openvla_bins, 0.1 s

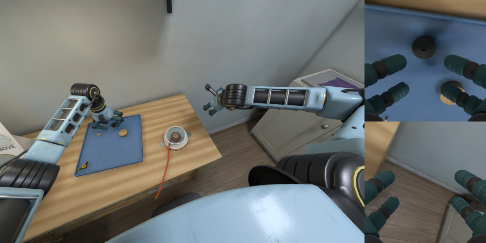R 157 -96 621, -8 -6 100, 64 -77 1, 66, tips 19 -41 126, 19 41 125, -19 41 125, -19 -41 126. L -363 22 638, 0 59 80, 94 -28 21, 36, tips 19 26 111, 19 -26 111, -19 -26 111, -19 26 111. Base. Camera 552, 0 -60 -80

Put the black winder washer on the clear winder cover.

128 128 128 128 128 128 151 128 128 128 128 128 128 128 128 128 128 128 128 128 131 132 128 128 128 82 128 128 128 128 128 128 128 128 128 128 128 128 128 128 128
